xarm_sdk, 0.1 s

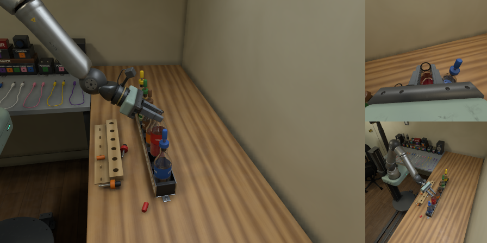R 669 -147 227, 86 -20 -47, -23 -97 0, 25. Base. Camera 516 -839 655, 27 80 -53, 96 -27 9
arm.set_servo_cartesian([669.2, -147.4, 227.4, -179.7, -61.9, -13.3])
arm.set_gripper_position(196)
base.move(0.0, 0.0, 0.0)

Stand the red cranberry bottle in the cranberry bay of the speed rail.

arm.set_servo_cartesian([668.9, -146.9, 222.3, -179.8, -61.9, -13.2])
arm.set_gripper_position(0)
base.move(0.0, 0.3, 0.0)
